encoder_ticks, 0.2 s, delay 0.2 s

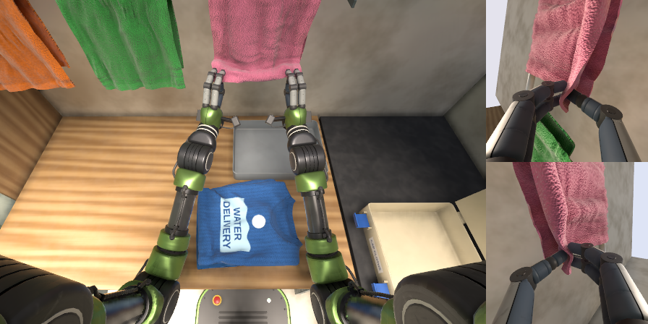R joints -9 -1 118 -1 -25 1, 644 -131 451, 74 12 67, -66 -10 74, 0, tips 0 -8 142, 12 9 144, -12 9 144. L joints -16 1 116 0 -25 0, 642 65 452, 72 -20 67, 64 -18 -74, 0, tips 0 6 142, 12 -8 144, -12 -8 145. Torso joints 668. Base. Head 0 57. Camera 103 0 860, 54 0 -84, 0 -100 0
1943,2039,3387,2039,1764,2055,0,0,-8,142,12,9,144,-12,9,144,1871,2061,3363,2047,1768,2051,0,0,6,142,12,-8,144,-12,-8,145,668,0,0,2048,2049,2701

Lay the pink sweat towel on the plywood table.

1941,2058,3559,2049,1496,2047,0,0,7,134,12,-3,139,-12,-3,139,1863,2079,3532,2048,1505,2050,0,0,-9,134,12,3,139,-12,4,139,668,0,0,2048,2048,2700
